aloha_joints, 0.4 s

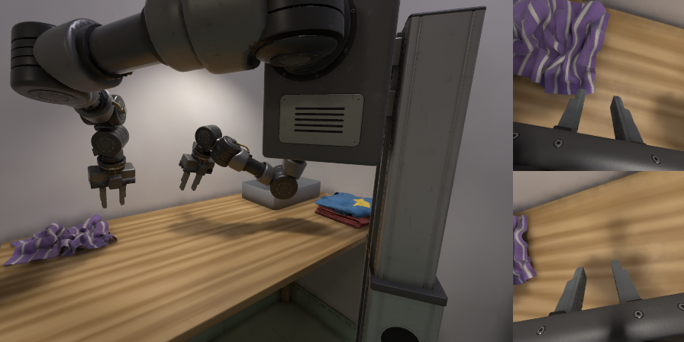R joints 19 9 -27 114 21 -105 36, 542 -185 139, 43 0 -90, -43 -88 -21, 36. L joints 84 7 -103 69 -57 -11 120, 654 35 134, 31 -19 -93, -50 -86 0, 36. Torso joints 825. Base. Camera -4 560 391, 35 -92 -21, -93 -36 2
[1.464, 0.127, -1.796, 1.196, -0.989, -0.199, 2.087, 0.33, 0.336, 0.158, -0.465, 1.988, 0.367, -1.832, 0.624, 0.33, 0.825, 0.000, 0.000, 0.000]

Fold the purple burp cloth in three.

[1.391, 0.068, -1.724, 1.001, -1.045, -0.176, 1.981, 0.33, 0.338, 0.159, -0.469, 1.990, 0.366, -1.833, 0.628, 0.33, 0.825, 0.000, 0.000, 0.000]
